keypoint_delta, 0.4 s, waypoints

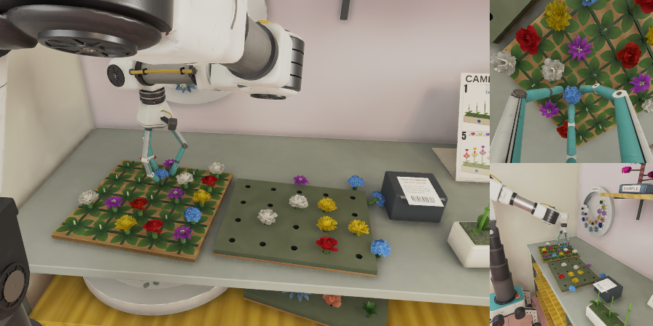R -215 550 856, -1 100 0, -98 -1 -19, 38, tips 0 -26 199, 23 13 199, -22 12 199. Base. Camera 604, 0 52 86, 100 -1 0

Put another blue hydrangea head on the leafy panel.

R500504500506500501495500499t500498500i502500500m497501500 B500500500
